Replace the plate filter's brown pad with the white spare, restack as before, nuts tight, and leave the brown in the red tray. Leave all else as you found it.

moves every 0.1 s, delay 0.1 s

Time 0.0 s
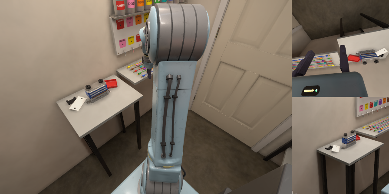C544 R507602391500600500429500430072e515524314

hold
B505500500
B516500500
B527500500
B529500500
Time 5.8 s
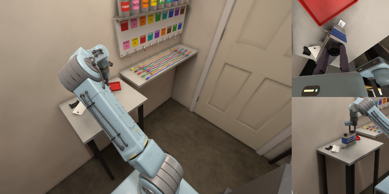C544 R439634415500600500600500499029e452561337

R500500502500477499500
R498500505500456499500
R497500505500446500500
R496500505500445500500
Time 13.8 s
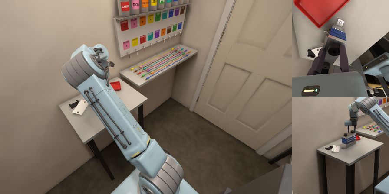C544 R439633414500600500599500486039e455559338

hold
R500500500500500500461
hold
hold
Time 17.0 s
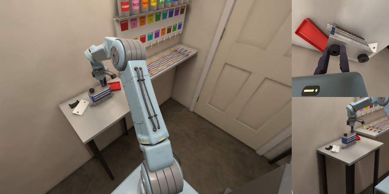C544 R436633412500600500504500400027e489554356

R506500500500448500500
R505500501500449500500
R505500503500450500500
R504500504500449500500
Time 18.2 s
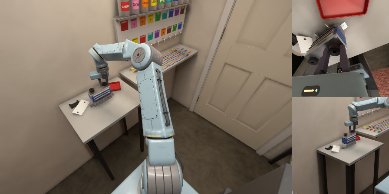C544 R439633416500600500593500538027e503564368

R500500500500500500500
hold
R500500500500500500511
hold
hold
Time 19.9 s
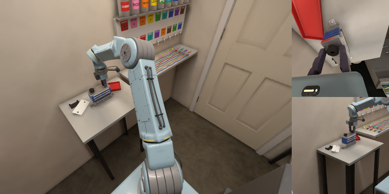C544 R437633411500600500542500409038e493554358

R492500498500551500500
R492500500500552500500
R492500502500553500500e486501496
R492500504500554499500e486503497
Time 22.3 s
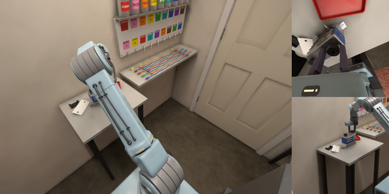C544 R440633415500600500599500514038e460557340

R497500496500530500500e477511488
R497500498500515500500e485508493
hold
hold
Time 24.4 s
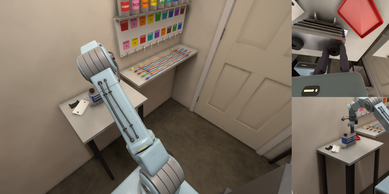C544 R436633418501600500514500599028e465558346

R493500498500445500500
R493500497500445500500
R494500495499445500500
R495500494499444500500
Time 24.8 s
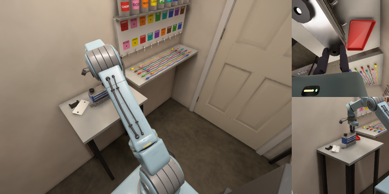C544 R433633418500600500436500576028e470557349

R496500493500443500500
R497500493500444500500
R499500493499445500500
R500500493499444500500e517497506
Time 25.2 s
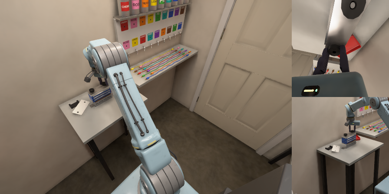C544 R432633415500600500400500501028e475555350

R502500493500445500500
R503500493500445500500
R504500494500444500500
R505500495500445500500
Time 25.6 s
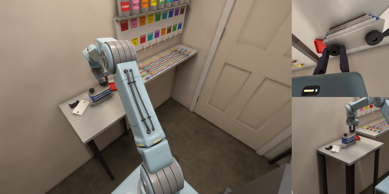C544 R433633412500600500433500426028e482553353

R506500497500447500500
R506500498500447500500
R506500499500447500500
R506500501500448500500
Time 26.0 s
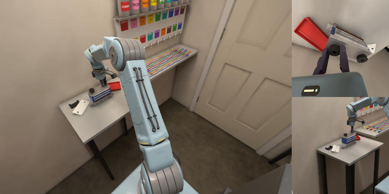C544 R436633411500600500508500400028e489553355

R505500502500449500500
R505500503500449500500
R504500504500449500500
R503500504500450500500
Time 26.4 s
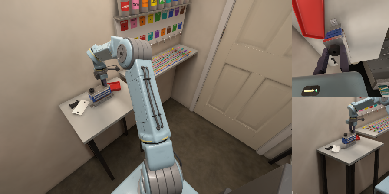C544 R438633413500600500577500436028e494555358

R502500505500450500500e511509511
R501500505499451500500
R500500505499451500500
R499500505500455500500e512515514
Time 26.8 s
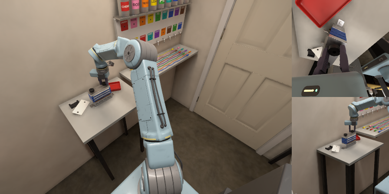C544 R439633415500600500600500506028e498559363

R499500503500473500500e512513512
hold
hold
R500500499500500500510
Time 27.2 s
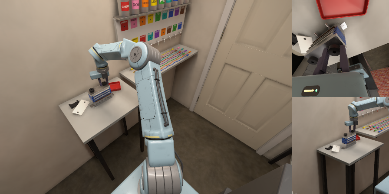C544 R439633416500600500593500538028e501562366

hold
hold
hold
hold
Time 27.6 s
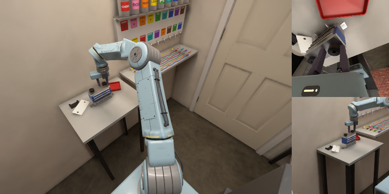C544 R439633416500600500592500538038e501562366

R501500499500508500500
R503500498500520500500
R503500496500533500500
R501500494500542500500
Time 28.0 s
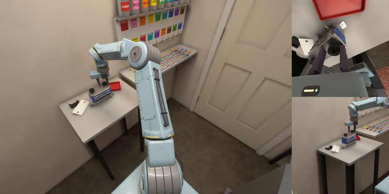C544 R440633416500600500598500518038e500560364

R500500492500547500500
R498500493500549500500e496493493
R497501493500549500500
R495500494500549500500
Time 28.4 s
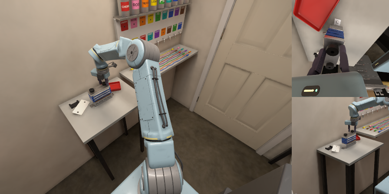C544 R439633413500600500586500449038e498557361

R494499495500550500500
R493500496500550500500
R493500497500550500500
R492500499500551500500
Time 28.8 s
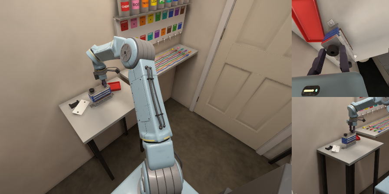C544 R437633410500600500527500404038e492554357

R492500501500551500500e487500496
R492500502500553500500e487501497
R492500504500554499500e484502496
R493500506500555499500e483503496
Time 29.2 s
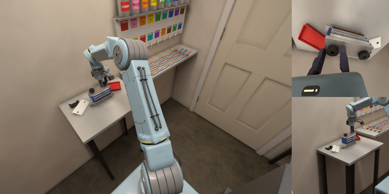C544 R433633411500600500449500414038e486554355

R494500507500555500500
R496500508500556500500
R498501508500555500500
R500501508500556500500
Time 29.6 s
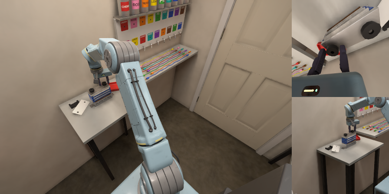C544 R431633414500600500402500480038e479556354

R501500508500555500500
R503500508500556500500
R505500507500555500500e493503499
R506499506500555500500
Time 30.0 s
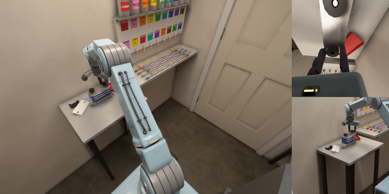C544 R432633417500600500421500561038e475557352

R507500505500555500500
R508500503500555500500
R509500501500556500500
R509500499500555500500
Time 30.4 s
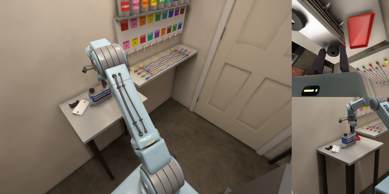C544 R435633419500600500492500600038e471557349

R508500498500555500500
R507500496500555500500
R506500494500555500500e491496490
R505500493500556500500
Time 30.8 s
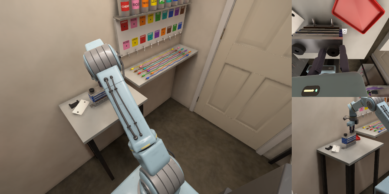C544 R438633418500600500570500572038e466556345

R504500492500555500500
R501500492500547500500
R499500495500534500500e483504489
R498501497500523500500e478509490
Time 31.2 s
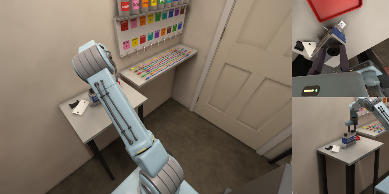C544 R439633415500600500600500504038e460556340

R497500498500514500500e481510491
R499500499500506500500
R499500500
hold
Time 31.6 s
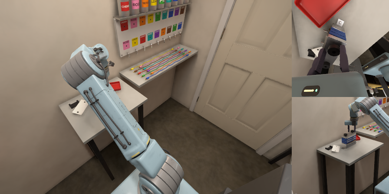C544 R439633414500600500599500486038e455559338

R499500500500499500462
hold
hold
hold
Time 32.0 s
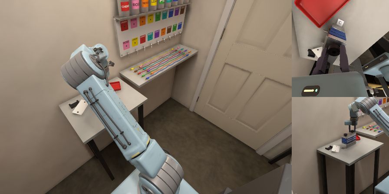C544 R439633414500600500599500486029e455559338

hold
hold
hold
R499500502500485500500
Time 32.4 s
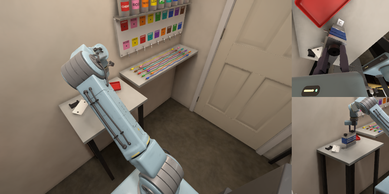C544 R439633414500600500599500487028e455559338

R499500505500462500500
R498500506500448500500
R497500506500444500500
R495500506500443500500
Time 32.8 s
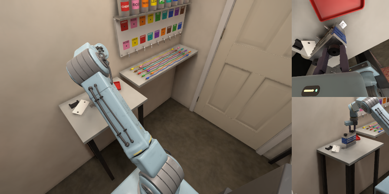C544 R439633416500600500591500542028e461557342

R494500505500443500500
R493500503500444500500
R492500502500443501500
R492500501500443500500
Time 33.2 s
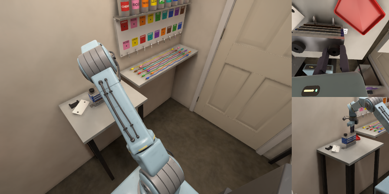C544 R437633418501600500527500596028e466557346

R492500499500444500500
R492500497500444501500
R493500496500444501500
R494500495500443500500
